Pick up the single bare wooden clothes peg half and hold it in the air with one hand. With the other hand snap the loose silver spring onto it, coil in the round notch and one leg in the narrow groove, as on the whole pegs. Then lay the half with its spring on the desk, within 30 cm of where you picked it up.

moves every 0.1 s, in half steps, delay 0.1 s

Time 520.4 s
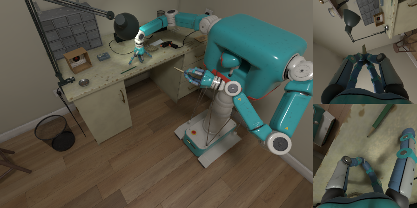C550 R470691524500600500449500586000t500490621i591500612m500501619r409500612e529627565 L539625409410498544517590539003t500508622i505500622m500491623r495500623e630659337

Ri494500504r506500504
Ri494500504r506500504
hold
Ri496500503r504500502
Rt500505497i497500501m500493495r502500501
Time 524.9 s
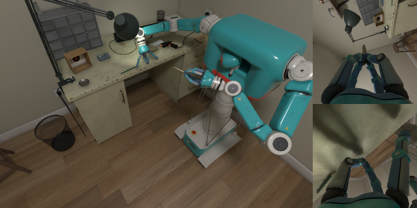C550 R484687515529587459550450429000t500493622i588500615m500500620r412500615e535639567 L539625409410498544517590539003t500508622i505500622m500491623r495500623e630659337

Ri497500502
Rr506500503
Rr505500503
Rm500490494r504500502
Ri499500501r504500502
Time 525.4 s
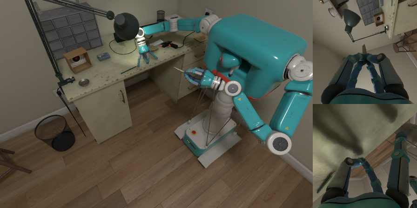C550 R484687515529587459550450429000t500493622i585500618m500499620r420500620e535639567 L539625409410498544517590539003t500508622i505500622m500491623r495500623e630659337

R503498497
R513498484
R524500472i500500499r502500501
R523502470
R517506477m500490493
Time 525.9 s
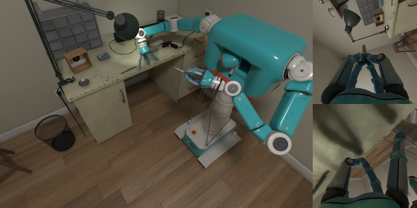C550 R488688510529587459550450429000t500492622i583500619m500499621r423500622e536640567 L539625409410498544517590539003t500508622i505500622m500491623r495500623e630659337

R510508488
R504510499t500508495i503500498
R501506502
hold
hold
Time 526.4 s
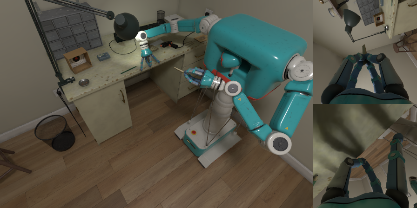C550 R489690508529587459550450429000t500493622i581500620m500499620r424500622e537641566 L539625409410498544517590539003t500508622i505500622m500491623r495500623e630659337

hold
R500500500
hold
R503502501
R503502501
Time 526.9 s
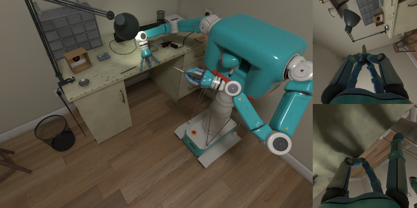C550 R489690508529587459550450429000t500492622i581500620m500499620r424500622e537641566 L539625409410498544517590539003t500508622i505500622m500491623r495500623e630659337

R500502500
R500502500
hold
hold
R500496500
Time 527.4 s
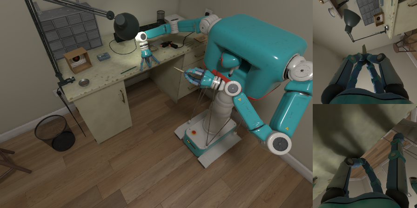C550 R489691508529587459550450429000t500493622i582500620m500499620r424500622e537642566 L539625409410498544517590539003t500508622i505500622m500491623r495500623e630659337

hold
hold
hold
hold
hold
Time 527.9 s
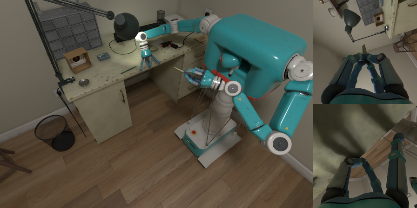C550 R489691508529587459550450429000t500492622i582500620m500499620r424500622e537642566 L539625409410498544517590539003t500508622i505500622m500491623r495500623e630659337

R502500499
R504502499
R503502501
R501502502500498500500
hold
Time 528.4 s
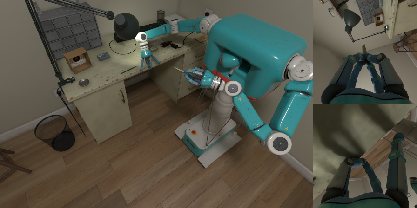C550 R489692508529587459550450429000t500493622i582500619m500500620r424500622e537642566 L539625409410498544517590539003t500508622i505500622m500491623r495500623e630659337

R502496499500500500500
hold
hold
R501498502
hold
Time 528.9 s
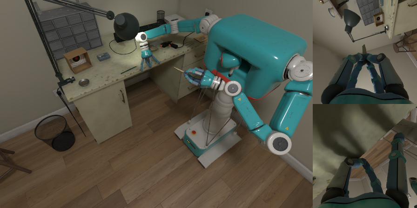C550 R489692508529587459550450429000t500493621i582500619m500500620r424500622e537642566 L539625409410498544517590539003t500508622i505500622m500491623r495500623e630659337

hold
hold
R499498503
R498498505
R498498505
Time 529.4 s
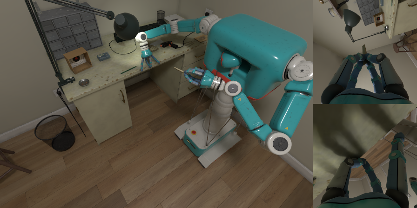C550 R489692508529587459550450429000t500494621i582500619m500499620r424500622e537642566 L539625409410498544517590539003t500508622i505500622m500491623r495500623e630659337

R496498506
R496498506
R498498505
R498496505t500505497
hold
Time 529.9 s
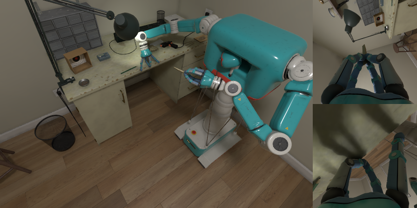C550 R488692509529587459550450429000t500496620i583500619m500499620r424500622e537642566 L539625409410498544517590539003t500508622i505500622m500491623r495500623e630659337

R500496504
hold
R499498503
hold
hold
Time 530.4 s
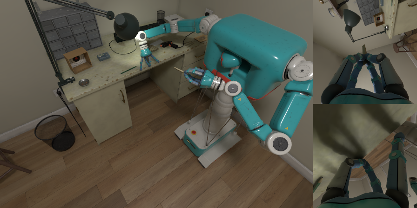C550 R488691510529587459550450429000t500496620i583500619m500499620r424500622e536641566 L539625409410498544517590539003t500508622i505500622m500491623r495500623e630659337

hold
hold
hold
R501500502
R499500503
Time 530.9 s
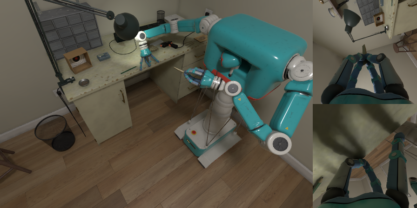C550 R488691510529587459550450429000t500496620i583500619m500499620r424500622e536641566 L539625409410498544517590539003t500508622i505500622m500491623r495500623e630659337

R500500504
R498498505
R496498506
R496498508
R495498508
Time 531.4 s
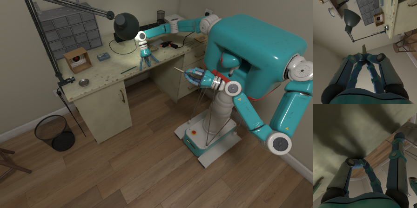C550 R488691510529586459550450430000t500497620i583500619m500499620r424500622e536642566 L539625409410498544517590539003t500508622i505500622m500491623r495500623e630659337

R493498509
Rt500503498m500485490
R495496508
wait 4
Rt500502498
Rt500501498m500485490
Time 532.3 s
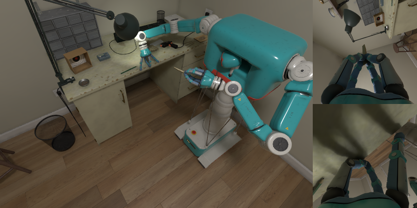C550 R488692510529586459550449430000t500498619i583500619m500505623r424500622e536642566 L539625409410498544517590539003t500508622i505500622m500491623r495500623e630659337

hold
Rt500500498m500486490
Rm500487491
Rt500500499
R493496511501502502500t500500499
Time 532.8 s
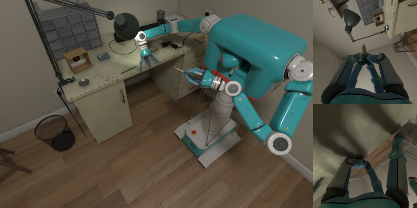C550 R488692510530586459550449430000t500497618i583500619m500504622r424500622e536642566 L539625409410498544517590539003t500508622i505500622m500491623r495500623e630659337

Rt500499499m500488492
hold
Rm500489492
Rt500498500m500489493
Rm500490493
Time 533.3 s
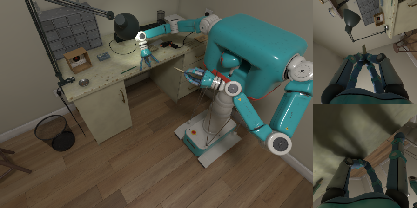C550 R488692510529586458550449430000t500497617i583500619m500504622r424500622e537642566 L539625409410498544517590539003t500508622i505500622m500491623r495500623e630659337

Rt500497500
hold
hold
Rm500493495
hold
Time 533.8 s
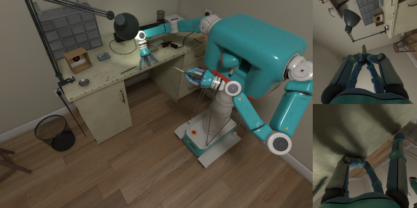C550 R487691511528587459550450429000t500493617i583500619m500502620r424500622e536641566 L539625409410498544517590539003t500508622i505500622m500491623r495500623e630659337

Rt500500499
hold
Rm500494496
hold
hold
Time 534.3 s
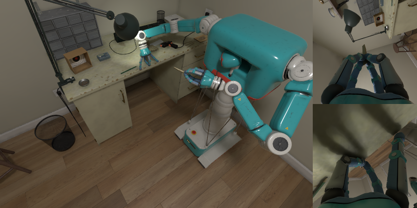C550 R487691511528587459550450429000t500493616i583500619m500502619r424500622e536641566 L539625409410498544517590539003t500508622i505500622m500491623r495500623e630659337

Rt500500501
hold
Rm500495496
Rt500499500
R502500499
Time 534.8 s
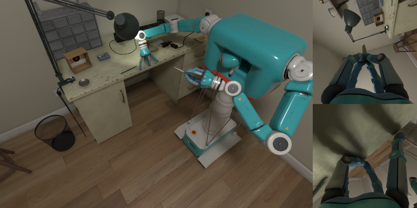C550 R487691511528587459550450429000t500492616i583500619m500502619r424500622e536641566 L539625409410498544517590539003t500508622i505500622m500491623r495500623e630659337

hold
hold
Rm500496497
hold
hold
hold
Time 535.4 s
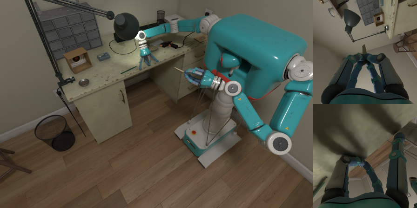C550 R487691511528587459550450429000t500492616i583500619m500502619r424500622e537641566 L539625409410498544517590539003t500508622i505500622m500491623r495500623e630659337

hold
hold
hold
hold
hold
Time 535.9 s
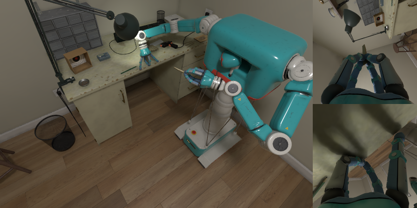C550 R487691511528587459550450429000t500492616i583500619m500502619r424500622e537641566 L539625409410498544517590539003t500508622i505500622m500491623r495500623e630659337

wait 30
Rt500500501
hold
hold
hold
hold
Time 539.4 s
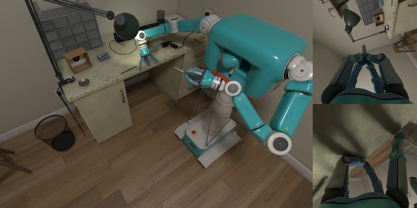C550 R487691511528587459550450429000t500492616i583500619m500502619r424500622e536641566 L539625409410498544517590539003t500508622i505500622m500491623r495500623e630659337

hold
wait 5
Lt500474480i472501476m501535469r532501471
hold
hold
R500494500
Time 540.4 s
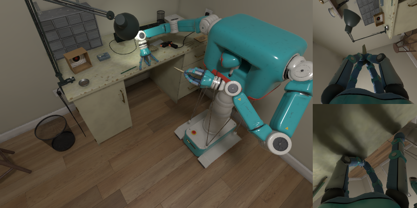C550 R487691511528587459550450429000t500492616i583500619m500502619r424500622e536641566 L539625409410498544517590539003t500508622i505500622m500491623r495500623e630659337

R503490501502502499500
R506484500508510504500
R511482500515520505500
R511484500519526506500
R513488500520526508500
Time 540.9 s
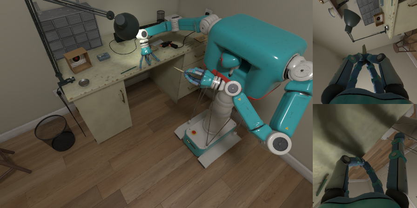C550 R488688512521591464541459419000t500492617i583500619m500502619r424500622e539638570 L539625409410498544517590539003t500508622i505500622m500491623r495500623e630659337

R513492501520526508500
R513494501520526508500
R511496500520526508500m500495497 Li472501476m501535469r532501471
R511498500519526506500 Li472501476m501535469r532501471
R511498502519526506500 Li472501476m501535469r532501471
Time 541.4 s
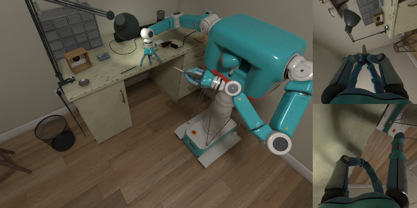C550 R491688512509597478523476406000t500492617i583500619m500502619r424500622e540633572 L539625409410498544517590539003t500508622i505500622m500491623r495500623e630659337

R511498502520526508500 Li472501476m501535469r532501471
R513500500520526508500 Li472501476m501535469r532501471
R511500500517524506500 Li472501476m501535469r532501471
R506498500510514503500 Li472501476m501535469r532501471
R503498501503504501500 Li472501476m501535469r532501471
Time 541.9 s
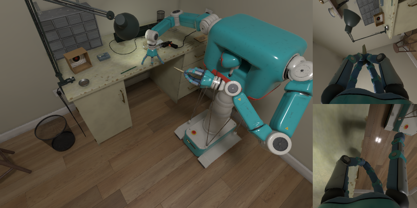C550 R494688512500600494501494400000t500491617i583500619m500502619r424500622e539630572 L539625409410498544517590539003t500508622i505500622m500491623r495500623e630659337

Li472501476m501535469r532501471
R500498500500500500500 Li472501476m501535469r532501471
Li472501476m501535469r532501471
Li472501476m501535469r532501471
Li472501476m501535469r532501471
Li472501476m501535469r532501471
Rm500496497 Li472501476m501535469r532501471
Li472501476m501535469r532501471
Li472501476m501535469r532501471
Li472501476m501535469r532501471
Li472501476m501535469r532501471
Li472501476m501535469r532501471
Li472501476m501535469r532501471
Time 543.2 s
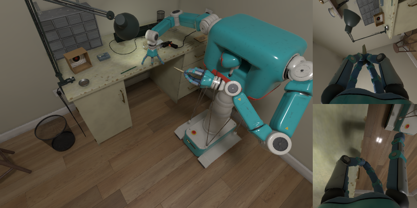C550 R493688512500600494501494400000t500491617i583500619m500502619r424500622e539630572 L539625409410498544517590539003t500508622i505500622m500491623r495500623e630659337

Li472501476m501535469r532501471
Li472501476m501535469r532501471
Li472501476m501535469r532501471
Li472501476m501535469r532501471
Li472501476m501535469r532501471
Li472501476m501535469r532501471
Li472501476m501535469r532501471
Li472501476m501535469r532501471
Li472501476m501535469r532501471
Li472501476m501535469r532501471
Li472501476m501535469r532501471
Li472501476m501535469r532501471
Li472501476m501535469r532501471
Li472501476m501535469r532501471
Li472501476m501535469r532501471
Li472501476m501535469r532501471
Li472501476m501535469r532501471
Li472501476m501535469r532501471
Li472501476m501535469r532501471
Li472502476m501535469r532501471
Li472502476m501535469r532501471
Li472502476m501535469r532501471
Li472502476m501535469r532501471
Li472502476m501535469r532501471
Li472502476m501535469r532501471
Li472502476m501535469r532501471
Li472502476m501535469r532501471
Li472502476m501535469r532501471
Li472502476m501535469r532501471
Li472502476m501535469r532501471
Li472502476m501535469r532501471
Li472502476m501535469r532501471
Li472502476m501535469r532501471
Li472502476m501535469r532501471
Li472502476m501535469r532501471
Li472502476m501535469r532502471
Li472502476m501535469r532502471
Li472502476m501535469r532502471
Li472502476m501535469r532502471
R507494502500494496500 Li472502476m501535469r532502471
R514486503502482489500 Li472502476m501535469r532502471
R518482502503474484500 Li472502476m501535469r532502471
R518482502505472483500 Li472502476m501535469r532502471
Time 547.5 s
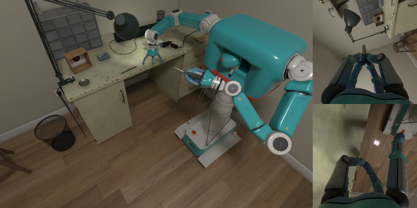C550 R496686513507600496512495401000t500491617i583500619m500502619r424500622e537628572 L539625409410498544517590539003t500508622i505500622m500491623r495500623e630659337

R518484504505470483500 Li472502476m501535469r532502471
R520488503503470484500 Li472502476m501535469r532502471
R519494506502472482500 Li472502476m501535469r532502471
R516500509504472482500 Li472502476m501535469r532502471
R512506510505470483500 Li472502476m501535469r532502471
